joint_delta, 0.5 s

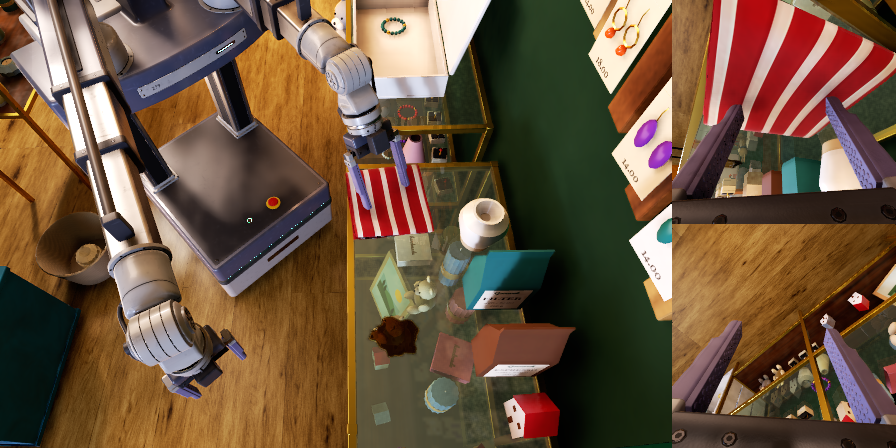R joints 16 121 156 0 -90 -16, 702 -353 1, 0 0 -100, 0 100 0, 80. L joints -8 30 61 0 -60 0, 654 86 33, 49 -7 -87, 14 99 0, 80. Torso joints 490. Camera 963 -281 742, -39 30 -87, 67 74 -4

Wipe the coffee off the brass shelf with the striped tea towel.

L500500500500500500500 T490
